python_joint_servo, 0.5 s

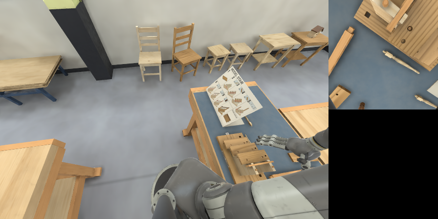R joints 31 33 5 103 -23 63 -119, 499 -237 174, -16 4 -99, 19 98 1, 152, tips 0 -119 157, 30 116 161, 0 116 161, -30 116 161. Torso joints 872. Base. Camera -6 199 867, 42 33 -84, 62 -78 0
arm.servo_j([0.546, 0.572, 0.089, 1.802, -0.398, 1.098, -2.079])
arm.gripper.move(0.152)
arm.move_thumb(0.000, -0.119, 0.157)
arm.move_index(0.030, 0.116, 0.161)
arm.move_middle(0.000, 0.116, 0.161)
arm.move_ring(-0.030, 0.116, 0.161)
torso.move(0.872)
base.move(0.000, 0.000, 0.000)

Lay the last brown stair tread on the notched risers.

arm.servo_j([0.556, 0.817, -0.050, 1.404, -0.293, 1.413, -1.803])
arm.move_thumb(0.000, -0.119, 0.156)
arm.move_index(0.030, 0.117, 0.160)
arm.move_middle(0.000, 0.117, 0.160)
arm.move_ring(-0.030, 0.117, 0.161)
